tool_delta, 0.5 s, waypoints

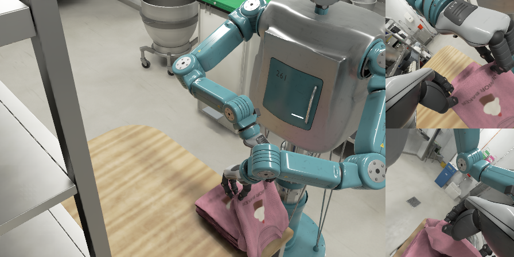R 226 852 851, 6 100 -7, 67 -9 -74, 2, tips 16 41 123, 22 57 125, 4 58 125. L 131 853 766, 7 100 -7, 67 -10 -74, 4, tips 18 -39 123, 23 -58 125, 5 -58 124. Base. Camera 1848, 0 62 78, 100 0 0

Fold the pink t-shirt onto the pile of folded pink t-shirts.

R500475515501500500498t502522489i498484493m500491496 L500475515502499500496t500478490i498516493m500507497 B500499500
